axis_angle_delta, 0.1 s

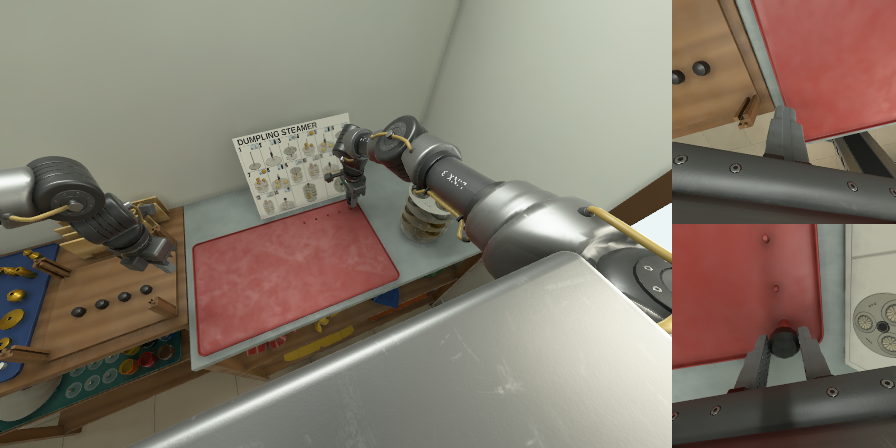R 660 -307 54, 0 0 -100, 100 4 0, 31. L 521 267 187, 0 0 -100, -50 -87 0, 0. Base. Head -22 54. Camera 118 -27 745, 54 -22 -81, -37 -93 0

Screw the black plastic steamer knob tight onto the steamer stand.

right position: 0.0 0.0 0.2; rotation: -0.38 -0.42 -0.83 0.1; gripper: 2.0
left position: 0.0 0.0 0.0; gripper: 0.0
base: 0.0 0.0 0.0
head: -0.1 0.0
